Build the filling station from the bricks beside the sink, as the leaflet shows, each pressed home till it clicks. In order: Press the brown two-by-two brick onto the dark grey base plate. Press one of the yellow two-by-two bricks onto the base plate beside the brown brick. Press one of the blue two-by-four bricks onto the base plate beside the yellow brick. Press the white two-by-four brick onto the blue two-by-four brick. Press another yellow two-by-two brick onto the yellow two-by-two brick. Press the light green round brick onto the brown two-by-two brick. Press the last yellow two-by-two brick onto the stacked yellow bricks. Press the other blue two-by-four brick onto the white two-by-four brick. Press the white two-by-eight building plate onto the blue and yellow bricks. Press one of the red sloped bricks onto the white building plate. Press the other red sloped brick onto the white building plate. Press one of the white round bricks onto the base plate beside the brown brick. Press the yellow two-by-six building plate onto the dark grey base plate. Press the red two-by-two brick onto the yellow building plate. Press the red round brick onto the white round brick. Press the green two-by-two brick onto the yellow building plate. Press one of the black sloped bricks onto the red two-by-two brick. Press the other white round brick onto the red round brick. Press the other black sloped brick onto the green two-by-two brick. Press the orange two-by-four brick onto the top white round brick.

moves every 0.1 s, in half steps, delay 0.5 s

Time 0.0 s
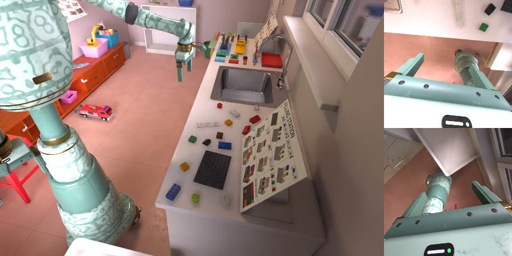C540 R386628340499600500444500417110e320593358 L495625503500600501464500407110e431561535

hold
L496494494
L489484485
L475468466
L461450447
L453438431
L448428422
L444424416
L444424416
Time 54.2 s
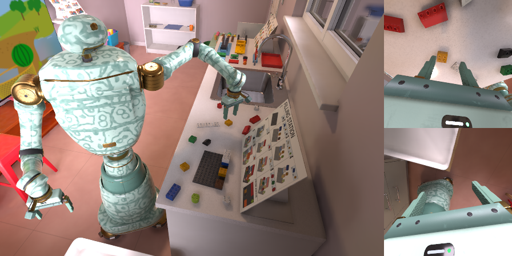C540 R361717369499600500403500474110e320684424 L556674485500600499419499441056e507601534

hold
hold
L500520500500500500491
L500540500500498500500
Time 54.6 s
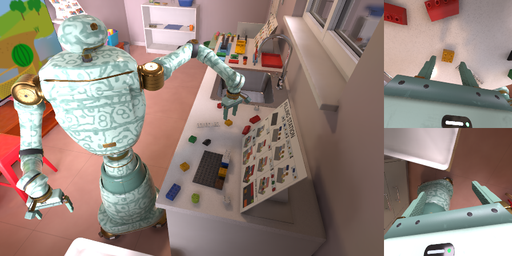C540 R361717369499600500403499474110e320684424 L556678489500600500421500439056e505602536

L500542500
L500534500e505520498
L500518500
L500506500
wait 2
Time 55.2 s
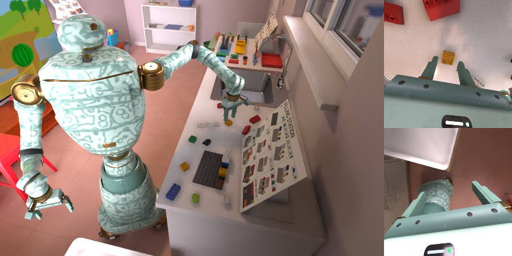C540 R361717369499600500403500474110e320684424 L556682489500600500421500439047e506604535

hold
L498500499500500500460
L498500499500500500460
L500500500500500500460
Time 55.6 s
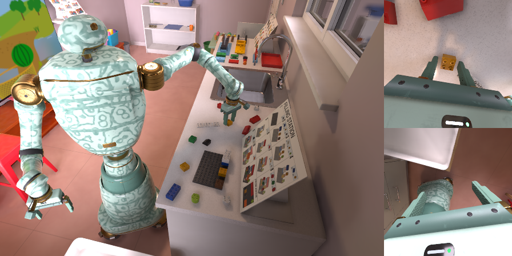C540 R361717369499600500403500474110e320684424 L556687489500600500421500439047e507607535

L500498500500500500490
L500484500500500500490
L499460497500500500490
L496436479500506500500e499474497
L488422450500516500500e509472489
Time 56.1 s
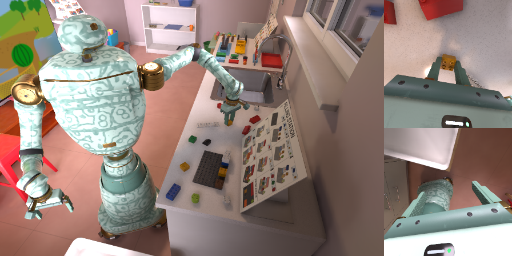C540 R361717369499600500403499474110e320684424 L556687488500600500421500439030e507607535

L484432420502524501500e532476470
L479456394501530503500e548486457
L477480382499534502500e560504443
L476492380500538500500e561510436
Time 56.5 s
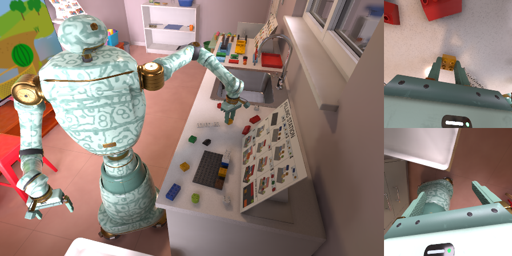C540 R361717369499600500403499474110e320684424 L556683488501600500421500439030e507604535

L476494380498540499500e561514426
L474494381498542499500e559522420
L474492379498542499500e557526409
L477494378500542500500e552528400
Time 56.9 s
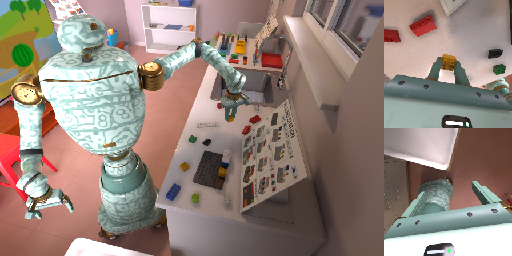C540 R361717369499600500403499474110e320684424 L553669472500600500412500452030e512599529

L476496380500540500500e545534397
L475494382498536499500
L477498389498534499500
L478506396498530499500
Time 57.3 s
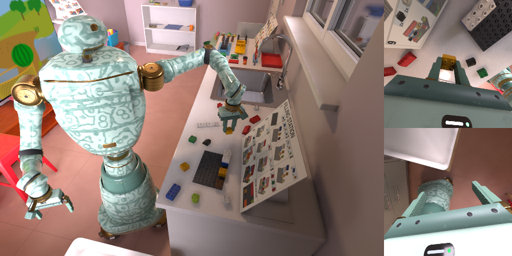C540 R361717369499600500403499474110e320684424 L547668445500600500402500481030e526603513

L485522416499524497500
L490544446499518497500
L495550476498512499500
L500540494
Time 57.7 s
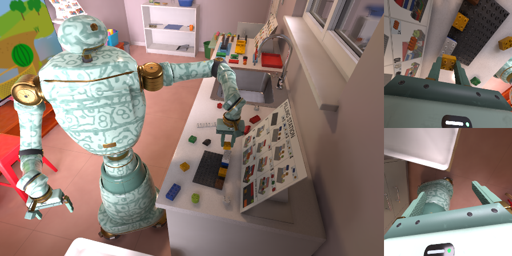C540 R361717369499600500403499474110e320684424 L542667419500600500401499511030e536610490

L502526501
L501512503
hold
hold
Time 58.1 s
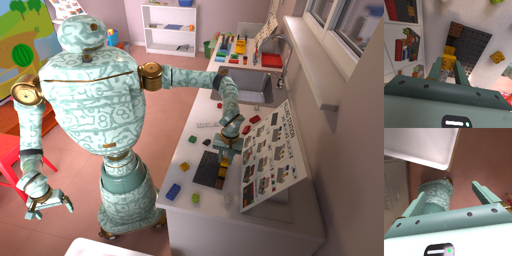C540 R361717369499600500403499474110e320684424 L538673400500600501405500530030e537616472

hold
hold
hold
hold
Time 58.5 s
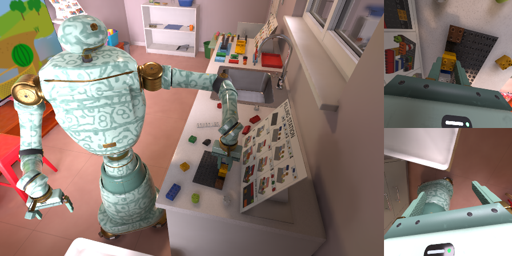C540 R361717369499600500403499474110e320684424 L538679399500600500405500532030e537618471

L497502503
L496504505500498500500
L496506505
L497508501
L500512500
L500514500
L499518502
